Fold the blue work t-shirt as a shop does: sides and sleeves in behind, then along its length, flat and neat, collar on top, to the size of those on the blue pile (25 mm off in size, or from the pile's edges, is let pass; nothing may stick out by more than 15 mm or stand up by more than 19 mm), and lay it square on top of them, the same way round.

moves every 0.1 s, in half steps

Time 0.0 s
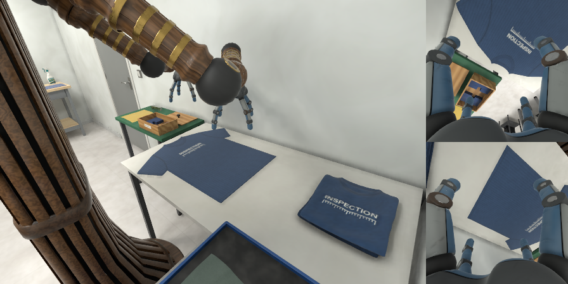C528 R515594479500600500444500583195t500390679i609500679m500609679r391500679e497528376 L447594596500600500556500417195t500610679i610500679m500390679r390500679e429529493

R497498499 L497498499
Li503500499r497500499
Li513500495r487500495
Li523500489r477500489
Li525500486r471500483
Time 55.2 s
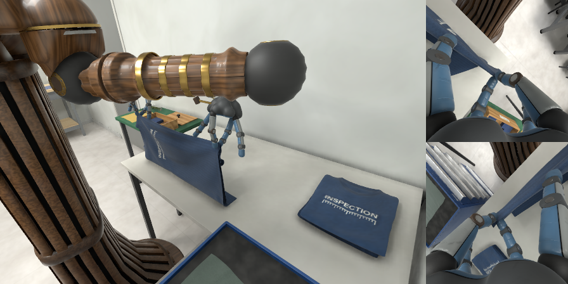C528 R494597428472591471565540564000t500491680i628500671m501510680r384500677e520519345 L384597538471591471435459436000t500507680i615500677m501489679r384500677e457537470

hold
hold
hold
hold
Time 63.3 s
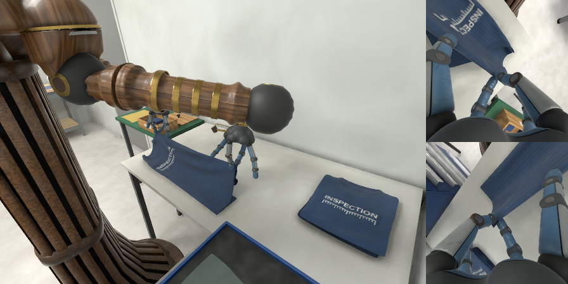C528 R510634444476594476567534566000t500491680i628500671m501510680r384500677e523540360 L400634554476594476434466433000t500507680i615500677m500489679r384500677e454554475

R514518518501500497500e501512519 L512520514
R514520518e501516523 L513522516501500497500
R515520520501500497500 L517522519
R515522520 L517524521
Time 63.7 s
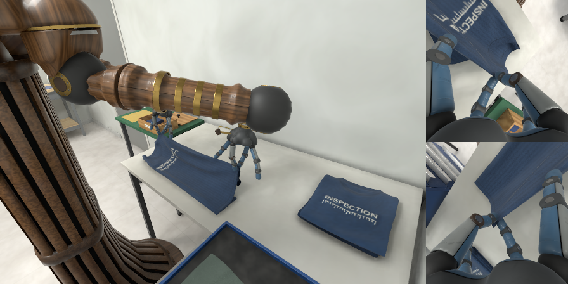C528 R514638447477594476567533566000t500491680i628500671m501510680r384500677e523543364 L404638558476594476433466433000t500507680i615500677m500489679r384500677e453555477

R517524521 L517526521502500499500
R517526521 L517526521
R518526523503500497500 L517528521503500497500e498506516
R518526523 L518530523e499506518
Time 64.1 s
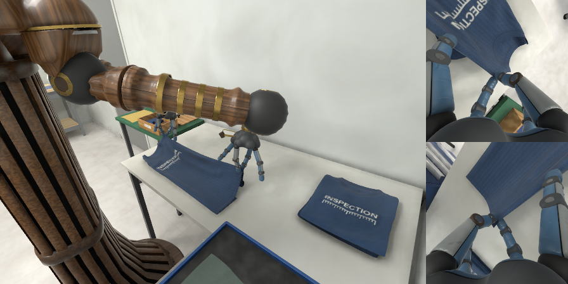C528 R519644452477595477567532567000t500491680i628500671m501510680r384500677e523547369 L409645562477595477433467433000t500507680i615500677m500489679r384500677e453558480

R519526520 L518528523e497510519
R518528523 L518528523e494514518
R518528523 L520530522e495510519
R517528521503500497500 L519530520503500497500
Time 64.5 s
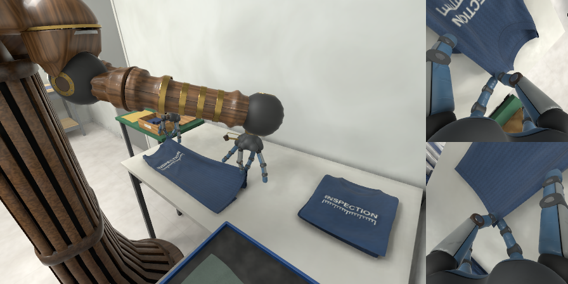C528 R523650456477595477567532567000t500491680i628500671m501510680r384500677e522550375 L413650566477595477433468433000t500507680i615500677m500489679r384500677e452560484

R517528521 L517528519
R517528519 L517528519
R515526520 L515528520
R515524520e497510534 L515528520
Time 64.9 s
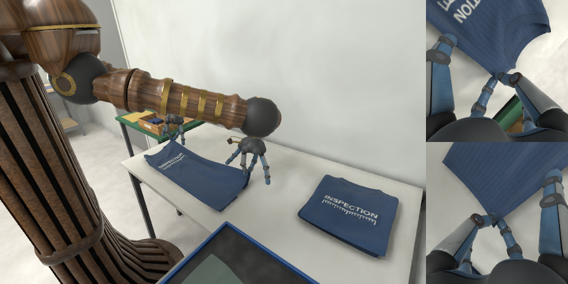C528 R527657461478595478568531567000t500491680i628500671m501510680r384500677e521554381 L418657571478595478433469433000t500507680i615500677m500489679r384500677e450563488

R514524518501500497500 L514526518
R513522516 L515524515501500497500
R512520514 L512522514
R510520513 L510520513
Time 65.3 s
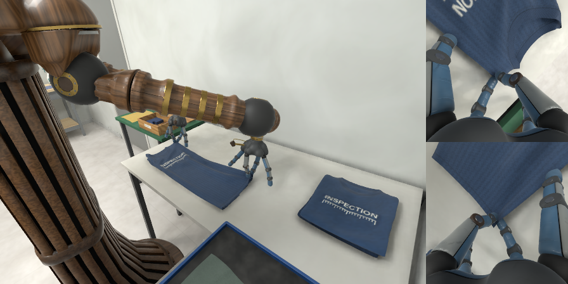C528 R531663465479595479568530567000t500491680i628500671m501510680r384500677e521556386 L422664575478595478433469433000t500507680i615500677m500489679r384500677e449565492

R509518511 L509518511
R506512510 L506514510
R502506506 L502506506504500498500
hold
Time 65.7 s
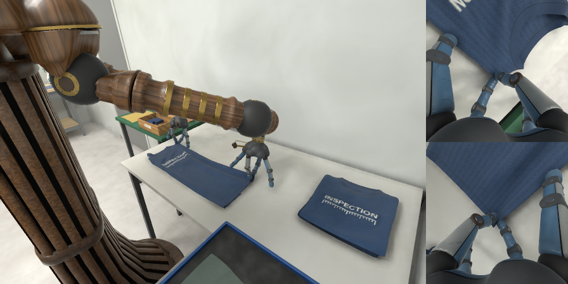C528 R533666467479595479568530567000t500491680i628500671m501510680r384500677e520558390 L424667577479595478433470433000t500507680i615500677m500489679r384500677e448567493

R497498499501500497500
hold
L498500501
R497496499 L498500501
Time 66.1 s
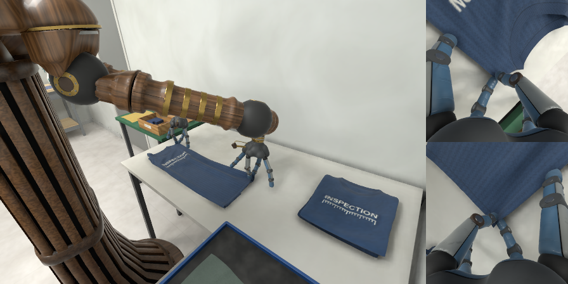C528 R533667467480596479568529567000t500491680i628500671m501510680r384500677e520558389 L424667577479596480433471432000t500507680i615500677m500489679r384500677e448567493

R493490494 L491492495e502492506
R486482488 L486484488
R482478484501500502500 L482478484498500501500
R482476482 L480476482
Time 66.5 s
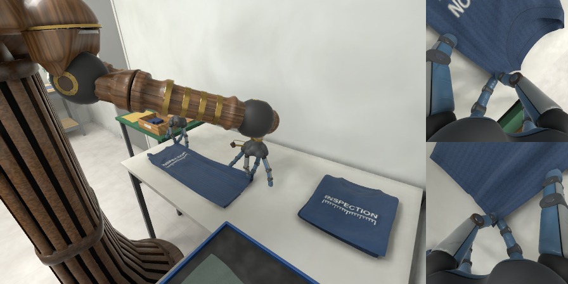C528 R532664466480596479568529567000t500491680i628500671m501510680r384500677e520557386 L422665575479596479433471432000t500507680i615500677m500489679r384500677e449565491

R481472480 L478472483
R478470479498500501500e506482484 L477472481
R477468477 L476470480
R476466478 L474468478498500501500
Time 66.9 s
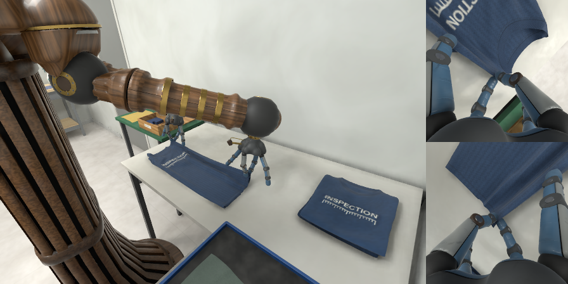C528 R527658460479596479568530567000t500491680i628500671m501510680r384500677e522553379 L417658571479595479433470432000t500507680i615500677m500489679r384500677e450563487

R475464476498500501500 L473466477
R475464476 L473466477e507484486
R472464475497500503500 L473464477497500503500
R471462473 L472462475
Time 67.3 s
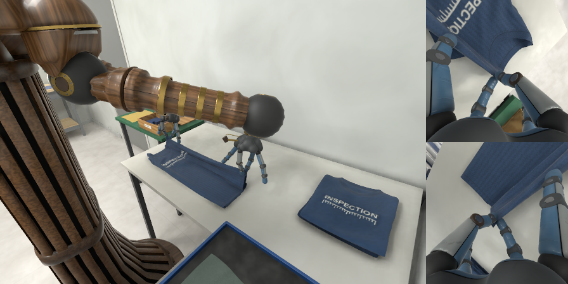C528 R522650455479595478568530567000t500491680i628500671m501510680r384500677e522549372 L411650565478595478433469433000t500507680i615500677m500489679r384500677e452560483

R471460473e503478477 L471462473
R470458474499500503500 L471462473
R470458474497500503500 L470460474497500503500
R470458474 L469458472
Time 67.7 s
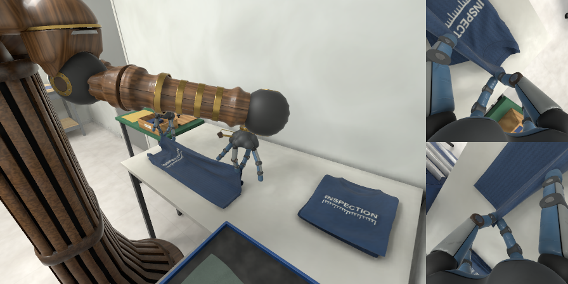C528 R516642450478595478567531567000t500491680i628500671m501510680r384500677e523545365 L406643560477595478433468433000t500507680i615500677m500489679r384500677e453557478

R469458472497500503500 L470458474496500502500
R469458472497500503500 L470460474496500502500e507480491
R471456473e501476482 L470460474497500503500
R471456473497500503500e501472482 L469458472497500503500
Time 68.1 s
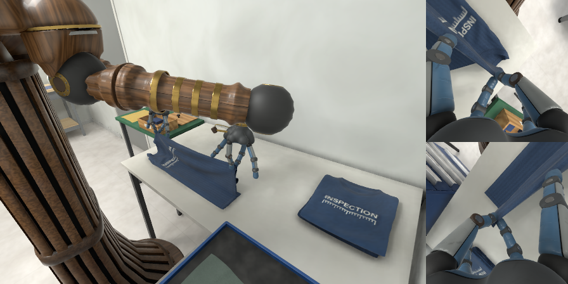C528 R510633443477594476567533567000t500491680i628500671m501510680r384500677e522540358 L400634554476594476433466433000t500507680i615500677m500489679r384500677e454553474

R471458473495500504500 L471458473497500503500
R470460474 L472460475497500503500
R470460476497500503500 L472462475
R474458474 L472462475496500502500
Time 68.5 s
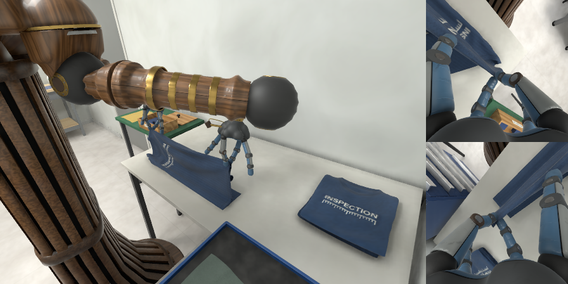C528 R503623437475593475566536566000t500491680i628500671m501510680r384500677e522535353 L393623547474593475434464434000t500507680i615500677m500489679r384500677e454550471

R473460477497500503500 L473462477495500504500
R473462477495500504500 L473462477
R474464478 L474466478497500503500
R476466480497500503500 L476468480496500502500
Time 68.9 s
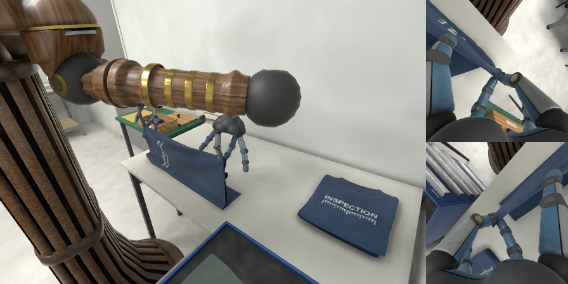C528 R498615432473593473565538565000t500491680i628500671m501510680r384500677e521531348 L388615542472592473435462435000t500508680i615500677m500489679r384500677e455547469

R478466479 L476468480496500502500
R479468481496500502500e499480492 L477470481497500503500
R480470482497500503500e499480498 L480472482497500503500
R481472486497500503500 L481474486497500503500
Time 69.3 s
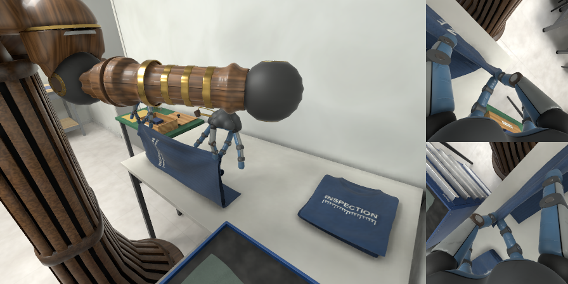C528 R494608427472592472565540565000t500491680i628500671m501510680r384500677e520527345 L384609538471592472435460436000t500508680i615500677m500489679r384500677e455545468

R484476487497500503500 L482476488
R485480489 L485480489496500502500
R491488493 L491490493
R495494498 L495498498
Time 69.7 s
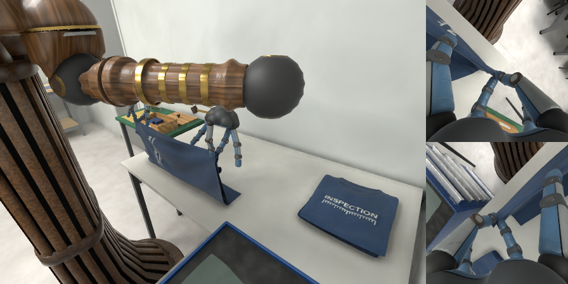C528 R491605425470591471564542564000t500491680i628500671m501510680r384500677e520525343 L381605535470591470436458436000t500508680i615500677m500489679r384500677e456543468

R497498499498500501500
hold
hold
R496498502
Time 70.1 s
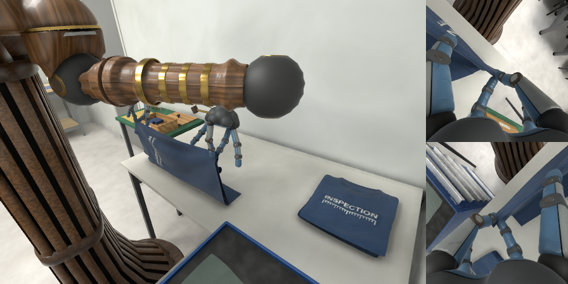C528 R491604425470591470564542564000t500491680i628500671m501510680r384500677e520525343 L381605535470590470436457436000t500508680i615500677m500489679r384500677e456544468

hold
hold
hold
hold
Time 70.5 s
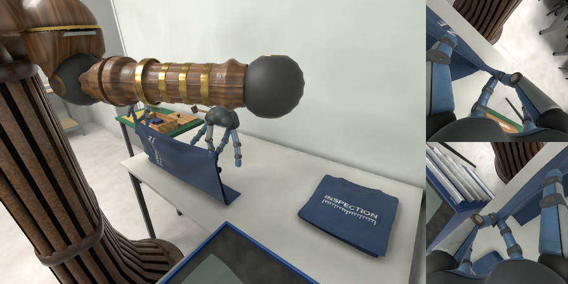C528 R491604425470591470564542564000t500491680i628500671m501510680r384500677e520525343 L381605535470590470436457436000t500508680i615500677m500489679r384500677e456544468

hold
hold
hold
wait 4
R500504504 L500506504
